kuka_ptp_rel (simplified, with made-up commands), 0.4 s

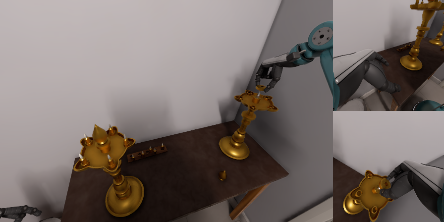R joints 52 63 -2 86 60 -95 4, 500 -539 389, 1 4 -100, 99 -13 0, 19, tips 16 24 124, 16 71 126, 6 45 63. L joints -16 53 13 107 101 -59 -9, 362 315 149, -18 -65 -74, -96 26 0, 48, tips 15 -4 125, 15 -90 126, 6 -44 74. Torso joints 323. Base. Head -18 38. Camera 145 -27 651, 75 -24 -62, -31 -95 0

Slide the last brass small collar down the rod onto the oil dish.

R: PTP_REL {A1 -2.50, A2 0.18, A3 1.17, A4 0.82, A5 0.23, A6 1.06, A7 0.25}
R: GRIP(4.1)
L: GRIP(47.8)
